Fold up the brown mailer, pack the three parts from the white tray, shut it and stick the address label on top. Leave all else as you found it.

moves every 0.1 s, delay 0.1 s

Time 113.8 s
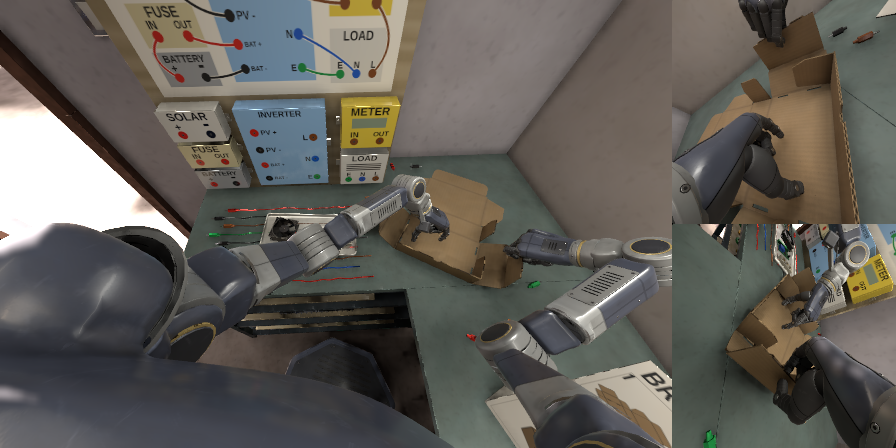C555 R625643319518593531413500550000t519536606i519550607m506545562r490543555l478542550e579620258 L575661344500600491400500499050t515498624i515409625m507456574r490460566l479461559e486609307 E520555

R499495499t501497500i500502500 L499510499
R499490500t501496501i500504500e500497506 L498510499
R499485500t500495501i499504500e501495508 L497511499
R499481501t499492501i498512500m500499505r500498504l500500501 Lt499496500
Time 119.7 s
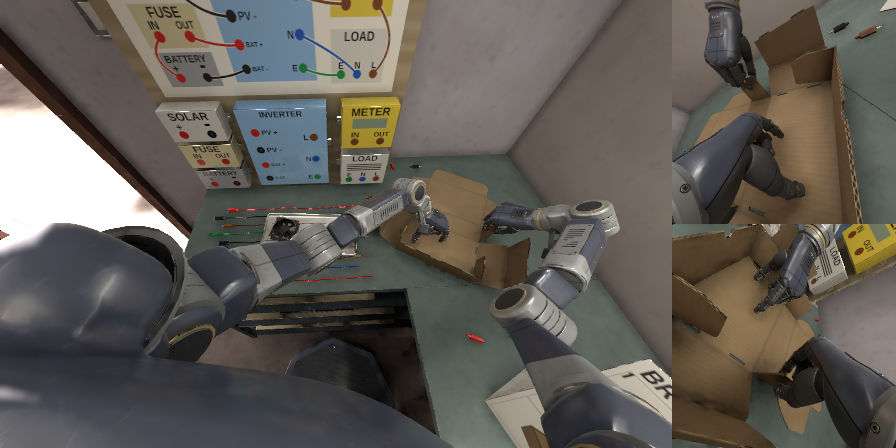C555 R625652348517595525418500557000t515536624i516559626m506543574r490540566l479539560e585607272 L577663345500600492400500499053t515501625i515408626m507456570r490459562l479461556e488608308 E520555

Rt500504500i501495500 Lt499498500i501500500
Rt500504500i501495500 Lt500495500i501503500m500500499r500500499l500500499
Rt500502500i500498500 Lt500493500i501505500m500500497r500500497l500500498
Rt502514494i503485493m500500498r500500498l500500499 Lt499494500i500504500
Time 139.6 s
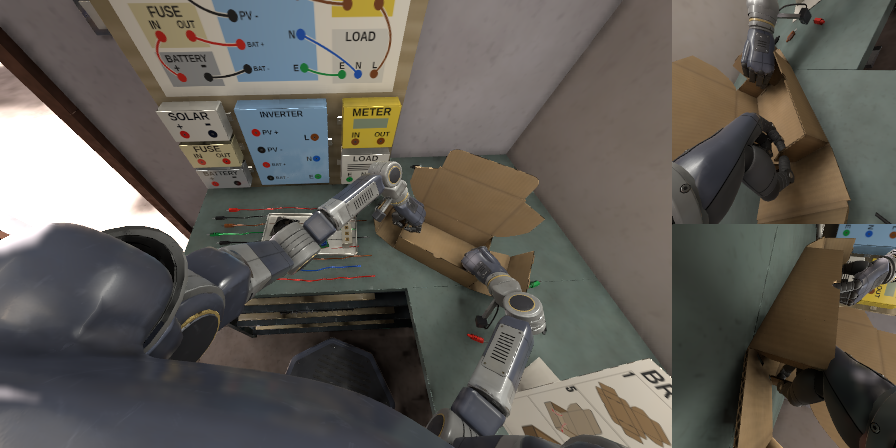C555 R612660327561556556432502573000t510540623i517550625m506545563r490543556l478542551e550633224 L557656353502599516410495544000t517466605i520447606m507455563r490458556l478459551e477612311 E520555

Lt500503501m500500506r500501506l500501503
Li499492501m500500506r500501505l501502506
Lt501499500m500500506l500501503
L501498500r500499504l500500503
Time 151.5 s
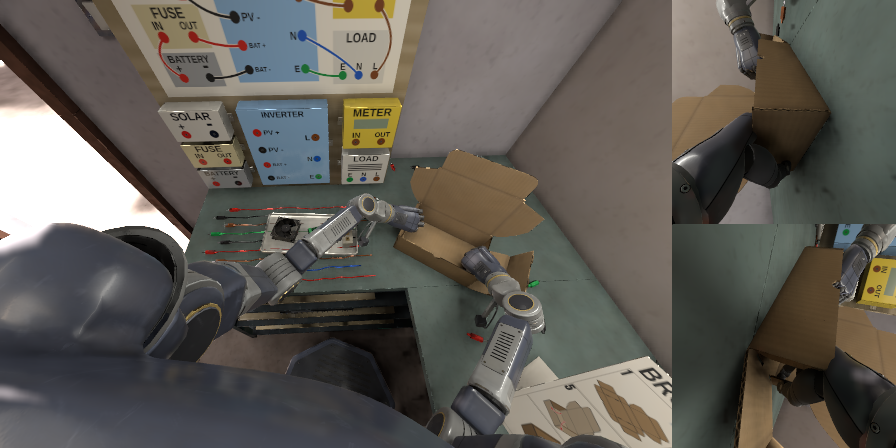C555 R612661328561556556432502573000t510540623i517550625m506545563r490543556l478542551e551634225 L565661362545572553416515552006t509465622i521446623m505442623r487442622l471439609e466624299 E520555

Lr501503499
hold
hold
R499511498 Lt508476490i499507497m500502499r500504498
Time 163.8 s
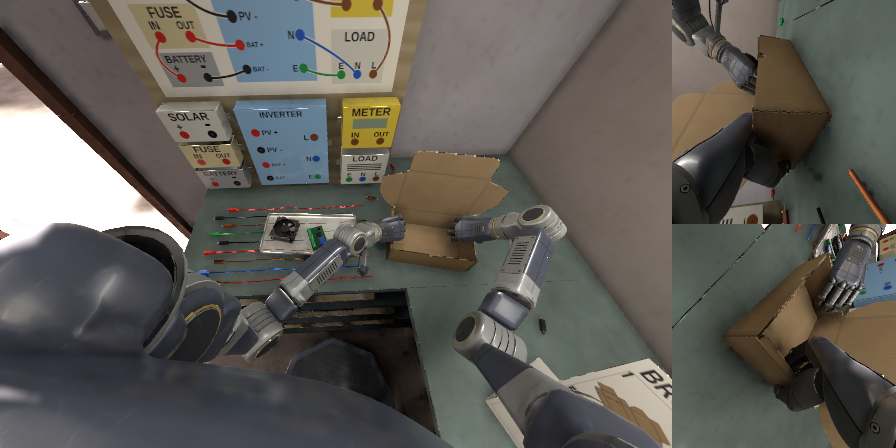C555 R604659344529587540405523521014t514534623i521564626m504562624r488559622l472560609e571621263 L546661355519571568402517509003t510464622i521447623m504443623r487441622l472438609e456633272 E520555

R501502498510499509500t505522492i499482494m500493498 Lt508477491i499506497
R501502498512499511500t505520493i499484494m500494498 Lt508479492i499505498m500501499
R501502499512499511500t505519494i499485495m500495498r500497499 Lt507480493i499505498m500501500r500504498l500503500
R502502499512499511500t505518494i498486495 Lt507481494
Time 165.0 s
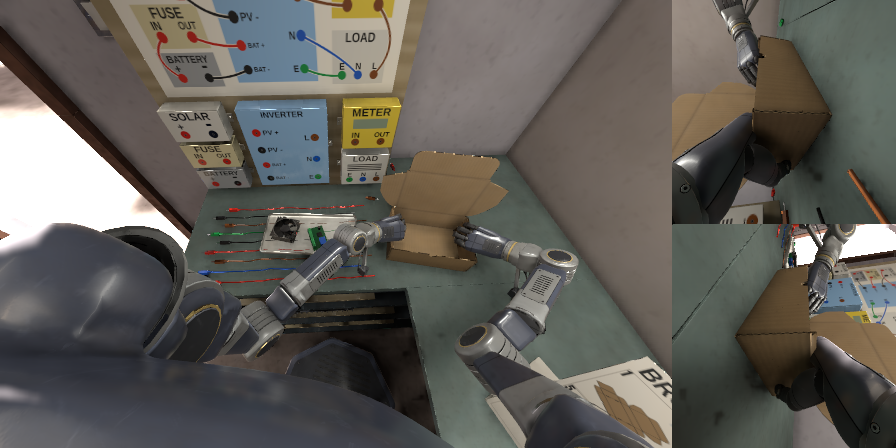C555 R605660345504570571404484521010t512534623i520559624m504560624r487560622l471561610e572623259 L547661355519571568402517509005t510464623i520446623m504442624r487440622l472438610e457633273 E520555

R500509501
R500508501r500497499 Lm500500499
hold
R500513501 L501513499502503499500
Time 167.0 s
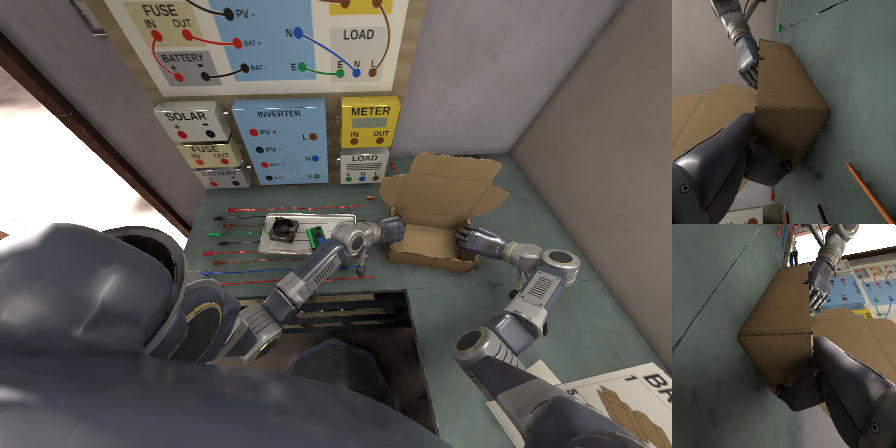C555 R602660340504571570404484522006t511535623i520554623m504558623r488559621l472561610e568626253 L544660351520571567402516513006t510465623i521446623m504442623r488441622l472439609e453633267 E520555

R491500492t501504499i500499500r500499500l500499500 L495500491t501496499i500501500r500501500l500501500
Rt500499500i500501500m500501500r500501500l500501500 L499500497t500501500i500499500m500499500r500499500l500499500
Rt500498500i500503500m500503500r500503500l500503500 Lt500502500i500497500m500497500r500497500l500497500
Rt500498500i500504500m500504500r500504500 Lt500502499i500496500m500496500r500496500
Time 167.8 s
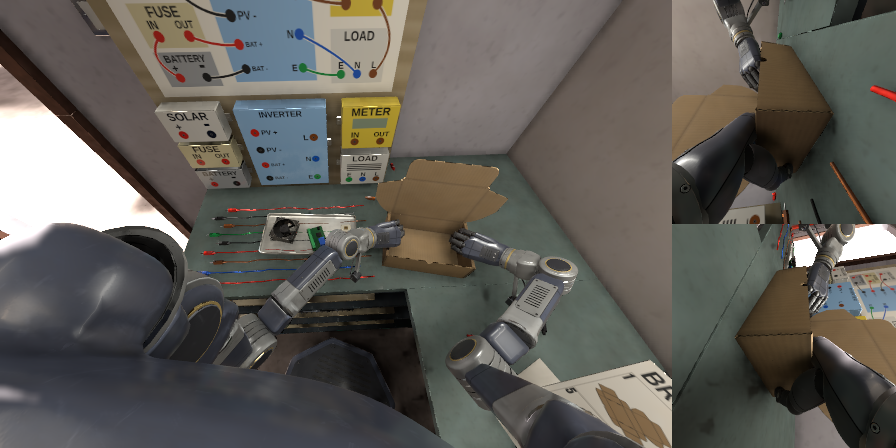C555 R600660338503570571404483521018t512529623i520560623m504564624r488565621l473567610e567627252 L543660349522570568403517514017t511471623i521440623m504437623r488435622l472433610e453633265 E520555

Rt502498501 Li500495501
R500498500r500501500 L499499499
R500491500i500501500 L499492499
R499482499i500501500 L499482500
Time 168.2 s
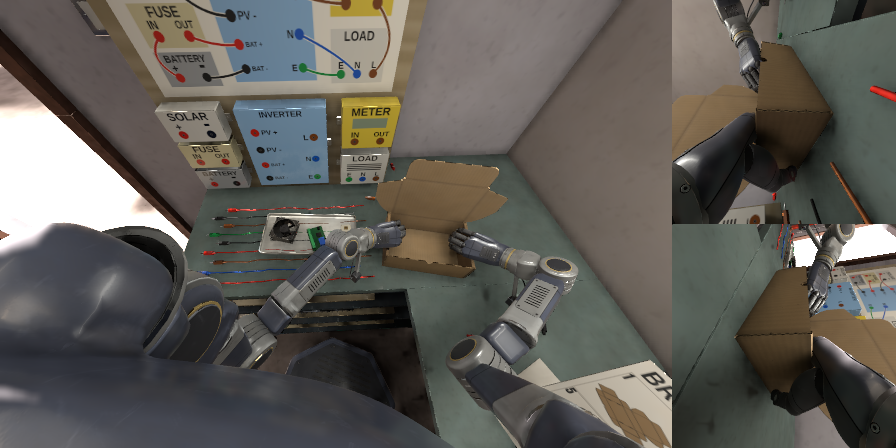C555 R600659338503570571404483521029t515524624i521568625m504569625r488569621l473572609e567627252 L543660349522570568403517514030t514476624i521432625m504431625r488430622l473428610e453633265 E520555

R499472499m500501500l500499500 L499471500
R499466499 L499466499
R499465500 L500465499
R501469499499501501500t500496500i500505500m500504500r500504500l500504500 L497469500499499500500t501496500i500503500m500504500r500505500l500504500
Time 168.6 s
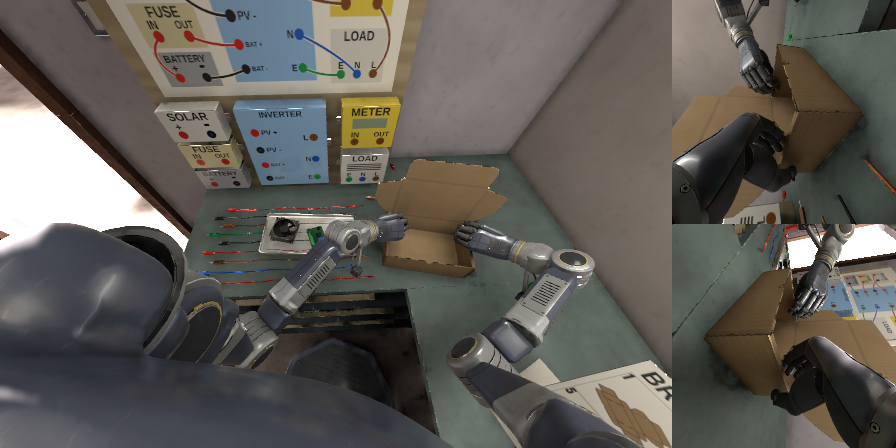C555 R600648338503570571404483521030t515525624i521569625m504569625r488570621l473572609e567626253 L543648348522570568403517514030t514476624i521431625m504431625r488430622l473428610e453633267 E520555

R514476496496504505500t500487500i500513500m500513500r500513500l500510500 L480483500493497501500t501495500i500504500m500505500l500505500
R527484493492508509500l499513500 L461496500486494502500m500505500r500505500
R532487492491510511500e519486517 L454501500483492502500t500501500i500499500m500501500l500503500
R532488492491510511500l500504500 L453502501483492502500t500495499i500502499m500501499
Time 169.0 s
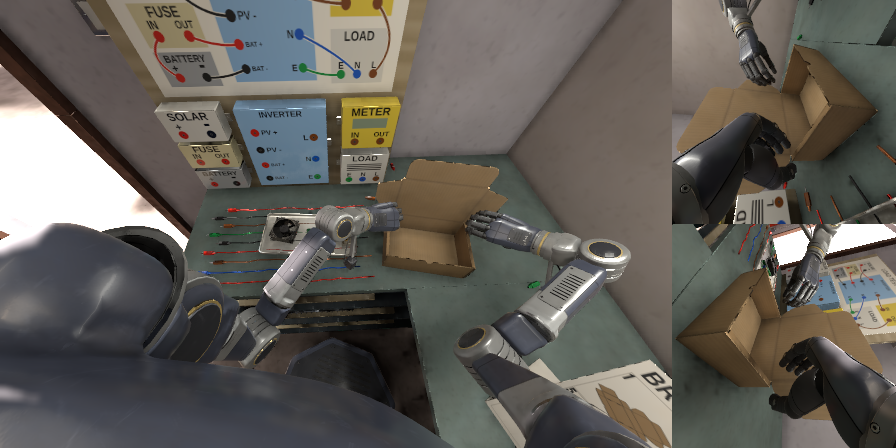C555 R606637337502575566407477528049t515515624i521579625m504579626r488580622l473581609e572623257 L534640348518577561402517508022t515472624i521435625m504435625r488435622l473432610e454633268 E520555

R532488493490510511500 L453502501483492502500t500498500i500502500m500501500
R532488492490510511500 L453502501482492502500t500496500i500502500m500502500
R533487492490509511500 L453502501482492502500t501491497i500505499m500504499
R530488492491509510500 L453503501482492502500t500500501i500501500m500500501
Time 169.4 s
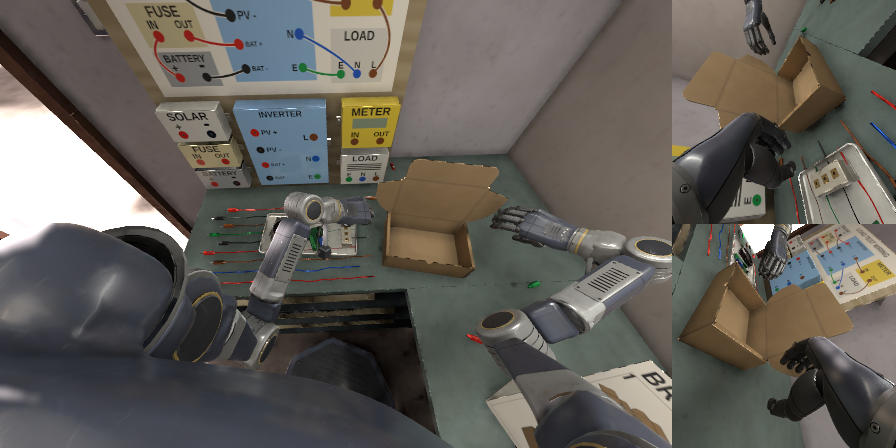C555 R621632333497584555418467546055t515512624i521582625m504582626r488583621l473585609e581616263 L513641348509591540401514491018t515469624i521436625m504437625r488436622l473434610e454633268 E520555

R518493495495506506500 L453503501483492502500t500497500i500501500m500501500
L452503501483492502500t499505502i500498501m500498501
L452503501482492502500m500499500
L456502501483493502500
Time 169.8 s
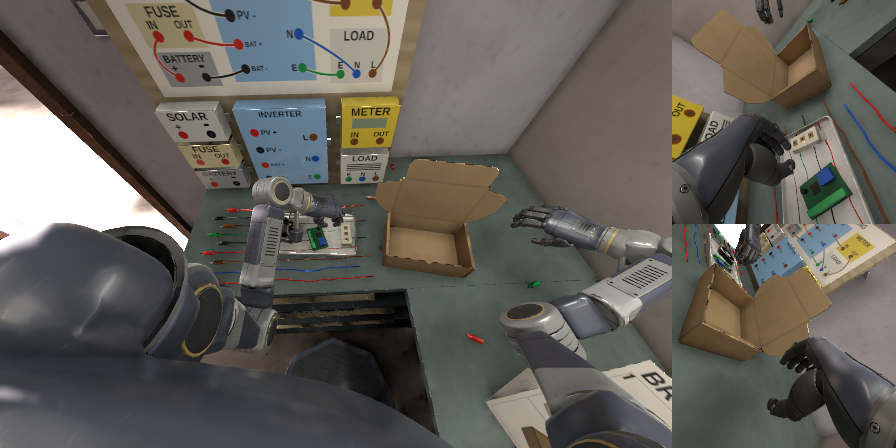C555 R629630330492587548425463555056t515512624i521582625m504582626r488583621l473585609e588610265 L492643348503599516403507477014t515466624i521438625m504438625r488436622l473434610e453633273 E520555

R499499500 L473501501490495502500
L491500500
hold
hold
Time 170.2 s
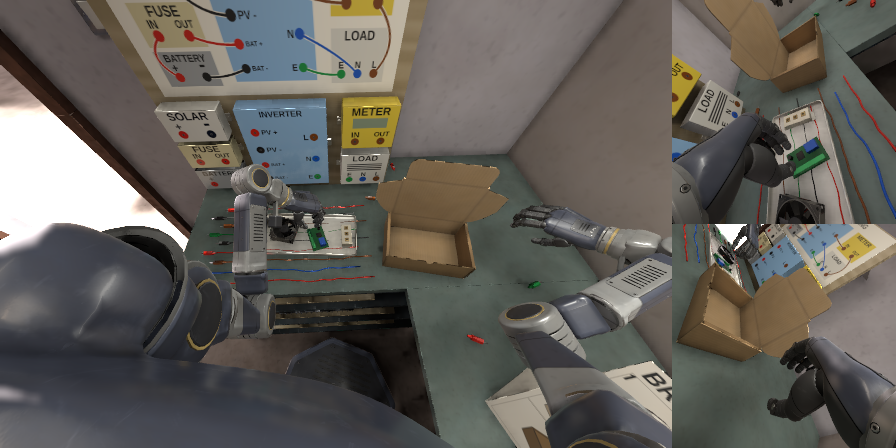C555 R629629331493587548425463555056t515512624i521582625m504582626r488583621l473585609e589610264 L480644348500600500405500469017t515469624i521437625m504437625r488436622l473434610e453632278 E520555

hold
hold
L499500499
R499499499 L497500499
hold
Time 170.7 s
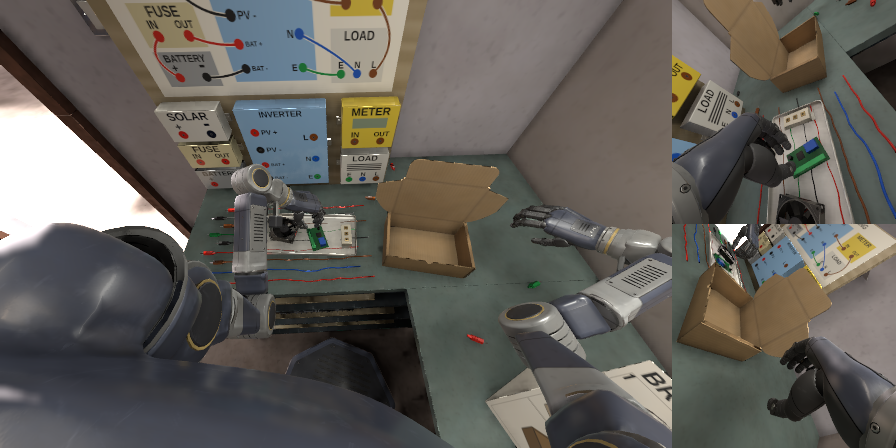C555 R629630331493587548425463555056t515512624i521582625m504582626r488583621l473585609e588610264 L480644348500600500405500469017t515469624i521437625m504437625r488436622l473434610e453632278 E520555

hold
L500518500
L500535500
L499537499
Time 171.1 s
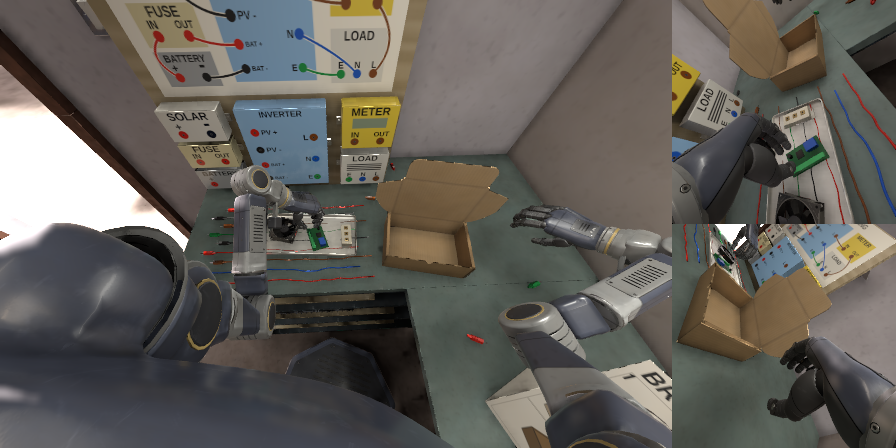C555 R629629331493587548425463555056t515512624i521582625m504582626r488583621l473585609e588611264 L480647348500600500405500469017t515469624i521437625m504437625r488436622l473434610e453632277 E520555

L499530499
L499521499
L499513499
L499506499
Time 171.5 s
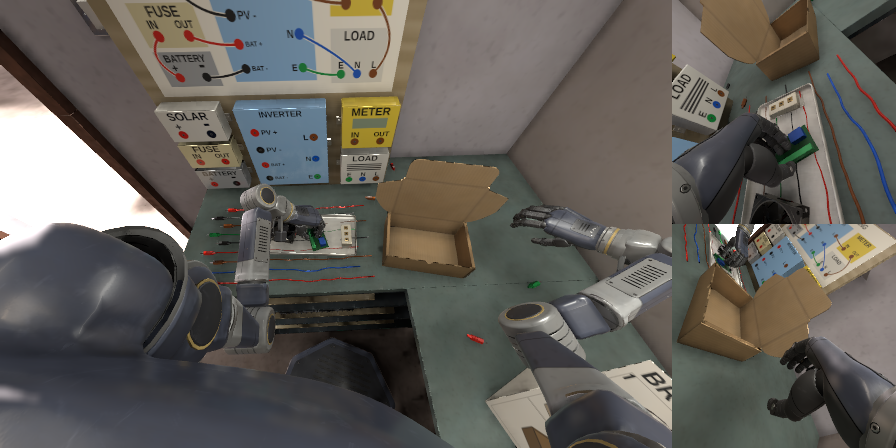C555 R629629331493587548425463555056t515512624i521582625m504582626r488583621l473585609e588611264 L480661348500600500405500469017t515469624i521437625m504437625r488436622l473434610e453633271 E520555

L499502499
hold
Lt500495500i500502501m500504500r500504500l500505500
Li500503501m500505500r500505500l500506500
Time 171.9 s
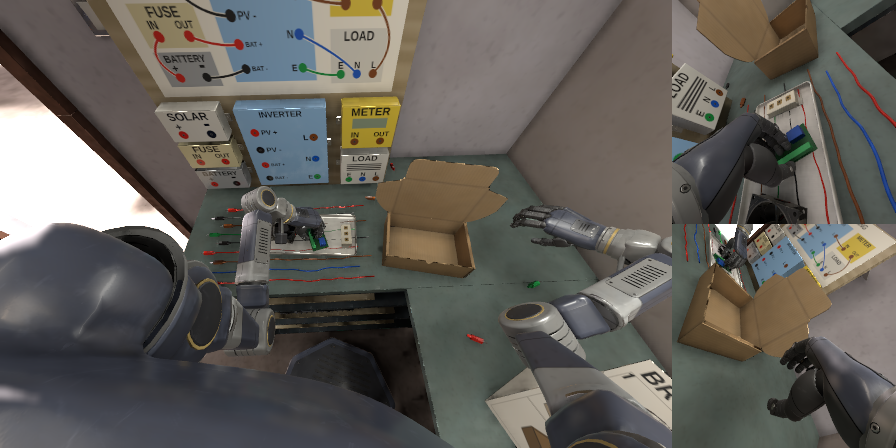C555 R629630331493587548425463555056t515512624i521582625m504582625r488583621l473585609e588611265 L480662348500600501405500469017t515469624i521437625m504437625r488436622l473434610e453633271 E520555

Lt500495500i500504501m500505500r500505500l500506499
Lt500500499i500506500m500505500r500505500l500506499
Lt500500499i500507499m500505500r500505500l500506500
Li500509499m500505500r500505500
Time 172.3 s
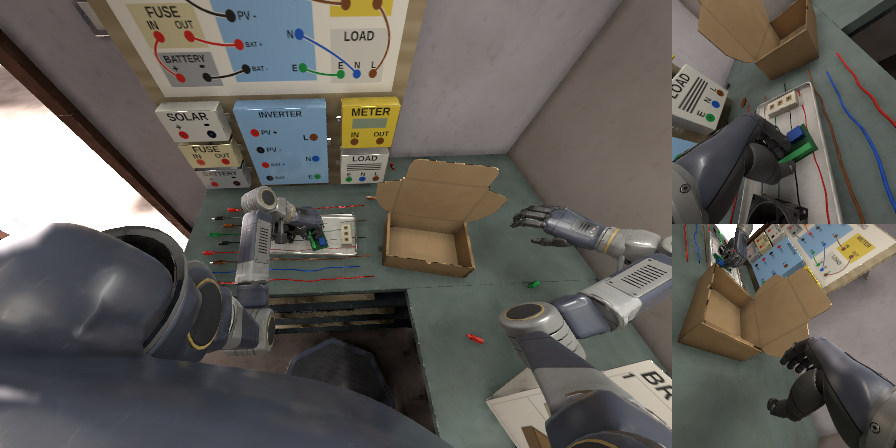C555 R629630331493587548425463555056t515512624i521582625m504582626r488583621l473585609e588610265 L479662349500600501405500469010t515468625i521441626m504443626r488442622l473442609e453633271 E520555

Li500507500m500506500r500506500l500505500
Lt500497499i500501499m500501499r500506500l500505500
Lt501490498i500501499m500501499
Lt501484496i499502498r500502499
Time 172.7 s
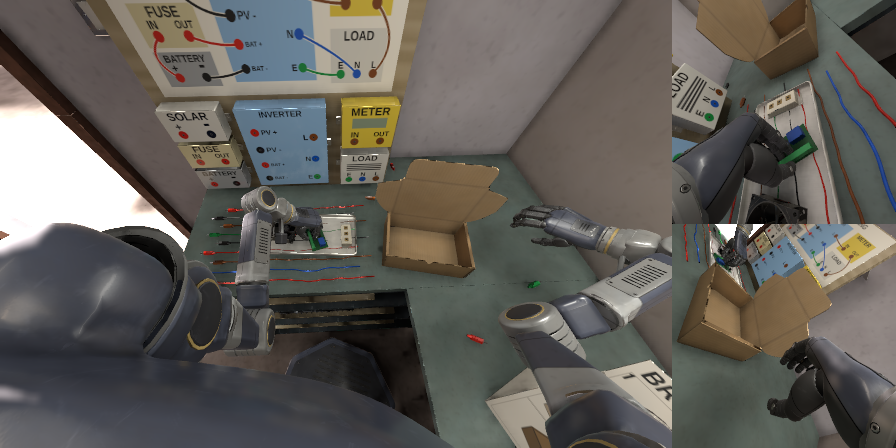C555 R629629331493587548425463555056t515512624i521582625m504582626r488583621l473585609e588610265 L479662348500600500405500469007t515469624i521447626m504447625r488448622l472448609e453633271 E520555

L499499499t502483495i499505498m500502499r500503498
L500486499t501484495i499507497m500504498r500504498
L502472499i500509497m500505498l500501500
L511466498500502500500r501502499
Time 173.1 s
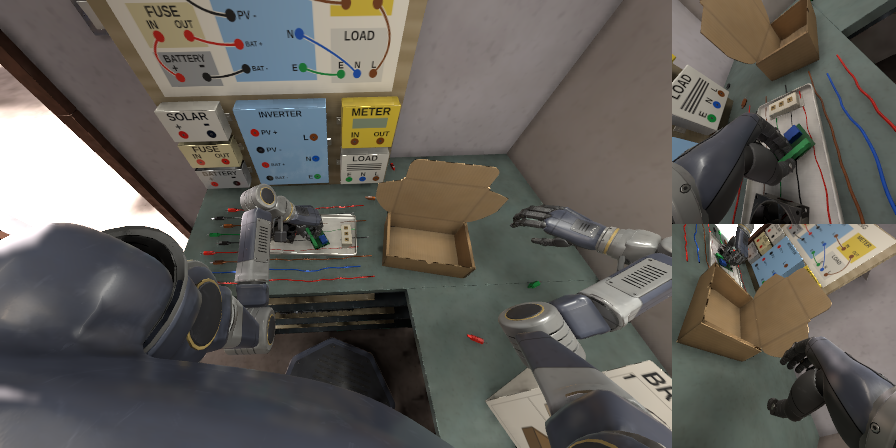C555 R629629331493587548425463555056t515512624i521582625m504582626r488583621l473585609e588610264 L480658348500600500405500469005t516465624i521444626m504446625r487449622l473449609e453633271 E520555

L521467497500504500500i500510496
L533475495500505500500
L543483494500506500500
L547486494500506500500
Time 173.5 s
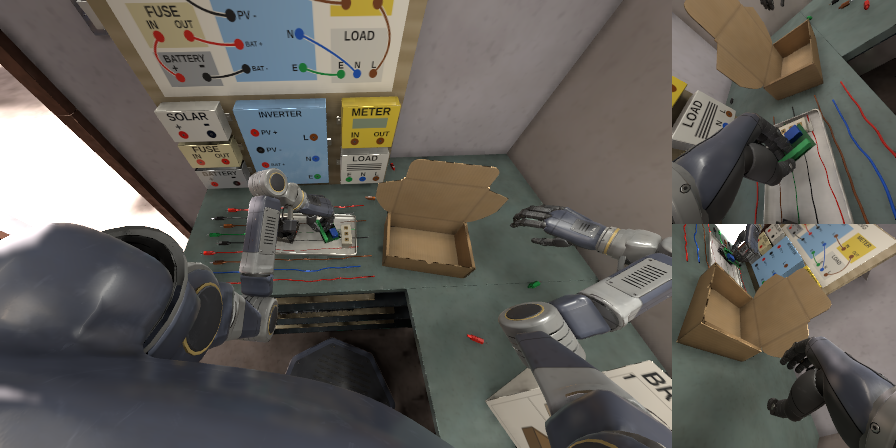C555 R629629331493587548425463555056t515512624i521582625m504582626r488583621l473585609e588610264 L491646347500600500403500475005t516466624i522445626m503447625r488449622l473450609e454632278 E520555

L547487493500506499500e504495518
L547488493500506499500t499486496
L546489494500506500500
L547490493500507500500
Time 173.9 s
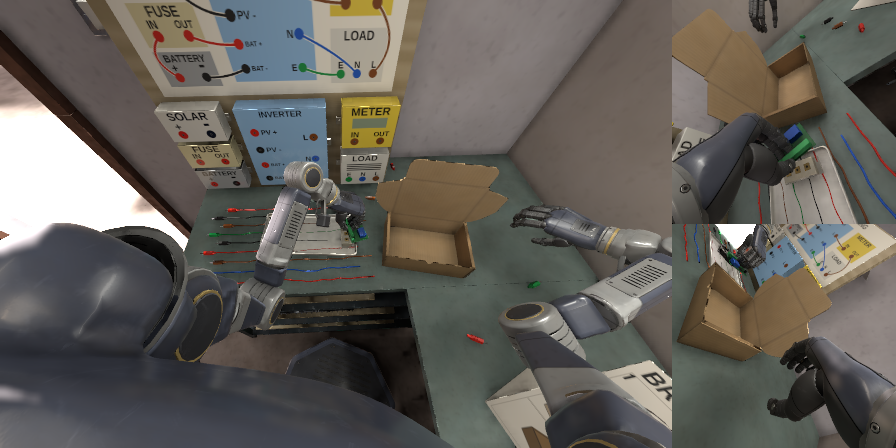C555 R629629331493587548425463555056t515512624i521582625m504582626r488583621l473585609e588611264 L513640344499600500401499484005t516466624i522445625m503447625r488449622l473450609e456630285 E520555

L548491493500507499500
L548493493500507499500
L548495493500506499500
L547496493500506499500
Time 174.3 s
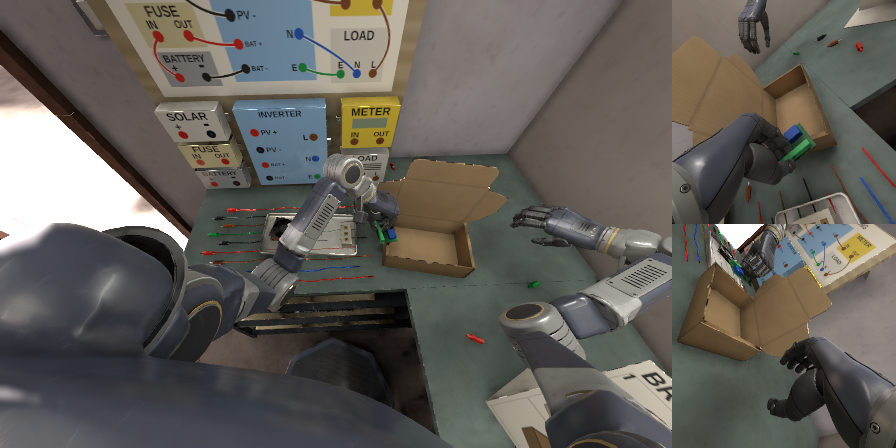C555 R629629330493587548425463555056t515512624i521582625m504582626r488583621l473585609e588611264 L534637341499600500400499495005t516466624i522445625m503447625r488449622l473450609e463626294 E520555

L547497493500507499500t498486495i499509497r500501499
L548499494501507499500
L548500494501507499500
L547501493500507499500
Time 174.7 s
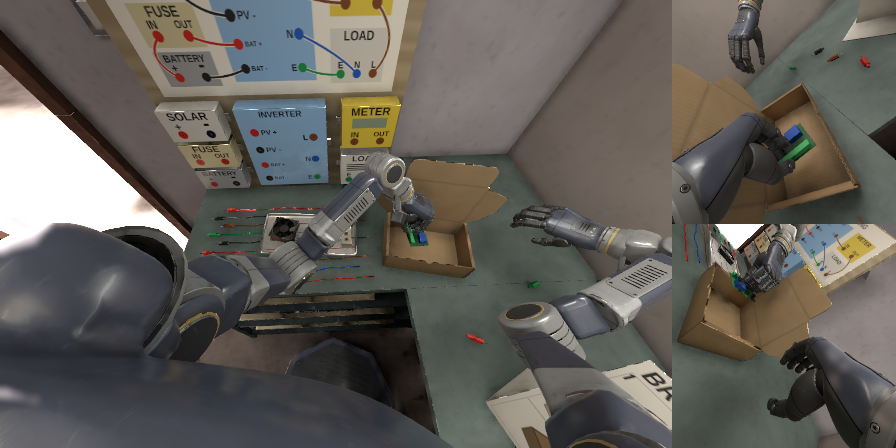C555 R629629330493587548425463555056t515512624i521582625m504582626r488583621l473585609e588611264 L556637338499600500400499506005t515466624i521445626m503447625r488448621l473450609e473619301 E520555

L547502494500506499500
L548502494501506499500
L544501494501506499500
L526500496500504499500
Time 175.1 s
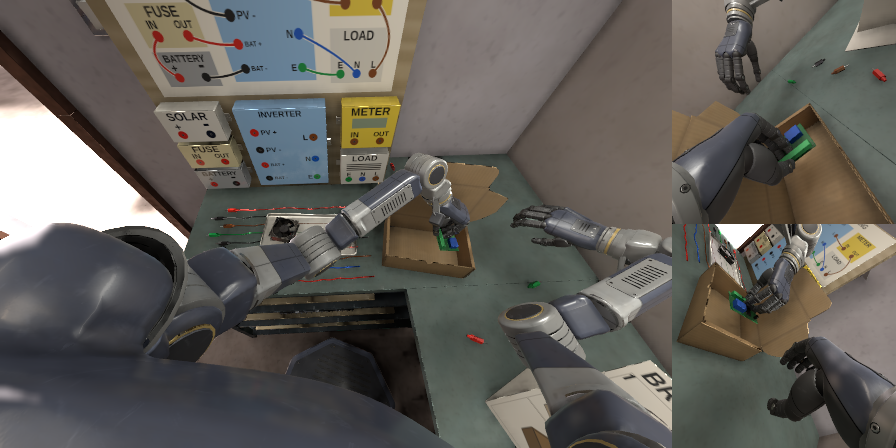C555 R629630330493587548425463555056t515512624i521582625m504582626r488583621l473585609e588611264 L580638335499600500401499517005t515466624i521445626m503447625r488448621l473450609e490606306 E520555

hold
hold
hold
hold
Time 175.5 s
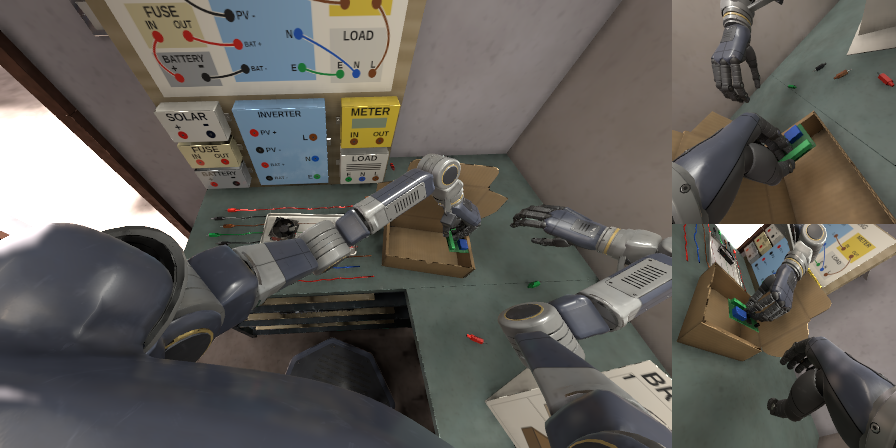C555 R629629330493587548425463555056t515512624i521582625m504582626r488583621l473585609e588611264 L583638334500600500402500518005t515466624i521445626m503447625r488448621l473450609e492605306 E520555

hold
L500514500
L499528500
L498532499
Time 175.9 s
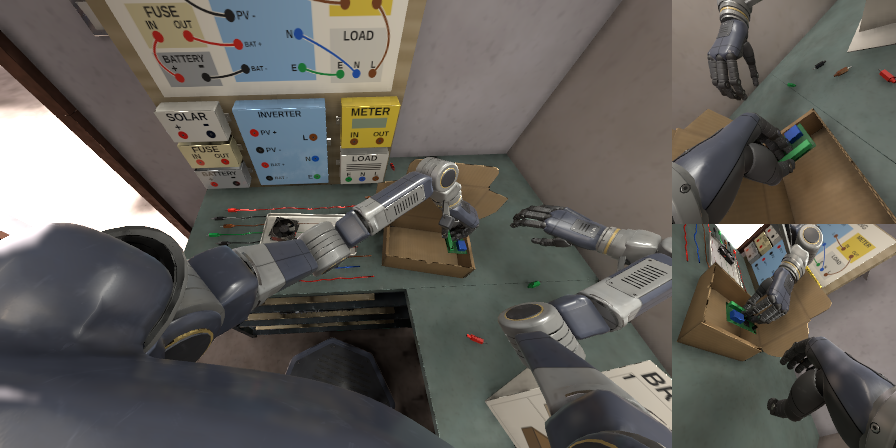C555 R629630330493587548425463555056t515512624i521582625m504582626r488583621l473585609e588611264 L583642335500600500402500518005t515466624i521445626m503447625r488448621l473450609e492606306 E520555

L498531499
L498531499
L499530499
L499523499
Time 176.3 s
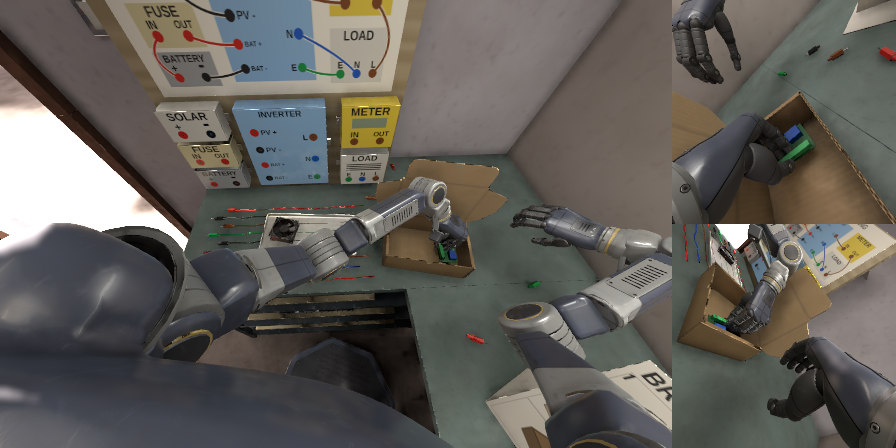C555 R629629330493587548425463555056t515512624i521582625m504582626r488583621l473585609e588611264 L582657335500600500402500518005t515466624i521445626m503447625r488448621l473450609e491608304 E520555

L499515499t498489497i499507498m501503499r500501500
L498507500t499496499i500502499m500501499r500501500
Lt500501500i500499500m500499500r500499500l500499500
Lt500502500i500497500m500498500r500498500l500497500
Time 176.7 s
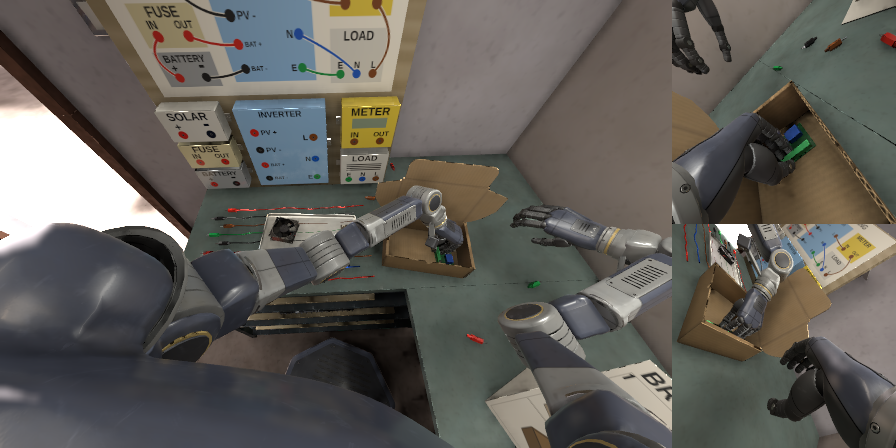C555 R629629330493587548425463555056t515512624i521582625m504582626r488583621l473585609e588611265 L583662335500600500402500518006t515467625i521445626m504446625r487448622l473450609e492609303 E520555

L498501499t500503500i500496500m500496500r500496500l500496500
Lt500504500i500495500m500495500r500495500l500495500
Lt500505500i500490500m500489500r500492500l500489500
Lt500501500i500489500m500489500r500491500l500491500
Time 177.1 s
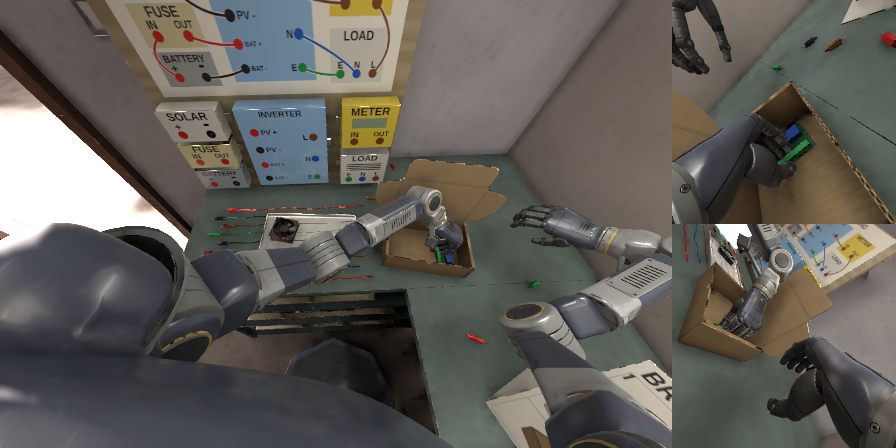C555 R629630330493587548425463555056t515512624i521582625m504582626r488583621l473585609e588611264 L583662335500600500402500518013t515471625i521443625m504443625r487444622l473445609e492609303 E520555

Lt500499500i500489500m500490500
Ll500495500
L498499499i500495501m501497501
L499490499i500497501m501499501
